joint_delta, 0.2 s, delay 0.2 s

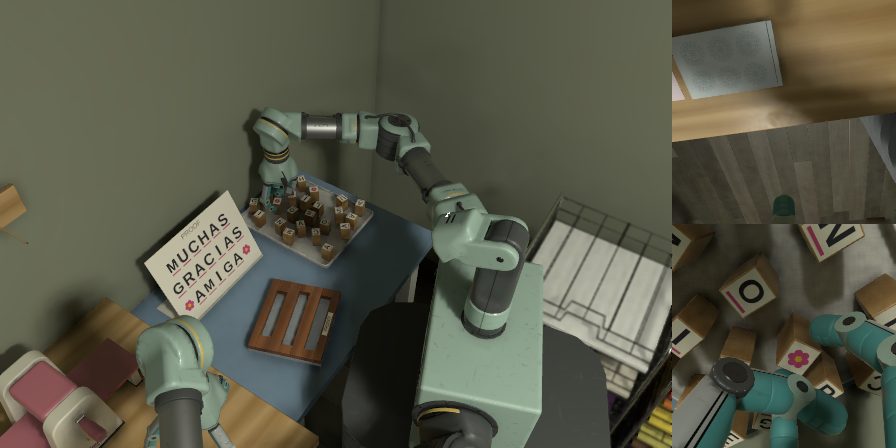R joints 84 62 -80 79 -132 115 155, 515 -477 45, 0 0 -100, 100 5 0, 37, tips 0 27 106, 23 13 147, -23 13 147. L joints 126 47 -99 111 -102 120 -67, 411 226 248, 0 0 -100, 0 -100 0, 142, tips 0 82 147, 71 -41 147, -71 -41 147. Torso joints 256. Base. Camera 119 580 1161, 16 -66 -73, -97 -23 0

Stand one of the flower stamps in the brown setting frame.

R500500500500500500500491t500500500i494496500m506496500 B500500500
